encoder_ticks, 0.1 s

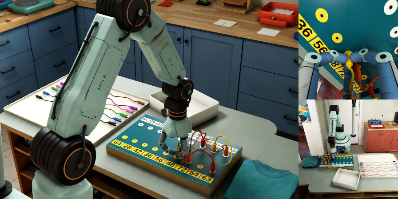R joints 9 22 121 3 28 48, 386 -67 855, 0 0 -100, 51 -86 0, 7, tips 0 -10 133, 11 5 134, -10 6 134. Torso joints 248. Base. Camera -538 -620 1669, 71 51 -49, 57 -82 -2
2152,2297,3422,2079,2370,2592,7,0,-10,133,11,5,134,-10,6,134,248,0,0,2048

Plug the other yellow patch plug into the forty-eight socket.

2152,2289,3420,2078,2379,2592,0,0,3,124,-6,-4,119,8,-4,118,248,0,0,2048
